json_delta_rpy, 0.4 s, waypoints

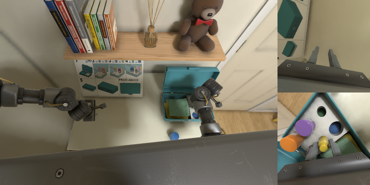R 423 -402 856, 0 0 -100, -80 61 0, 39. L 435 221 886, 37 -4 -93, -93 7 -37, 32. Base. Head -6 60. Camera 116 -6 1619, 49 -5 -87, -10 -99 0

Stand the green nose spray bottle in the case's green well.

{"right": {"position": {"x": -37.4, "y": -16.2, "z": 46.0}, "rotation": {"roll": 0.2, "pitch": -0.2, "yaw": -3.6}}, "base": {"forward": 0.1, "left": 0.0, "turn_left": 0.0}}
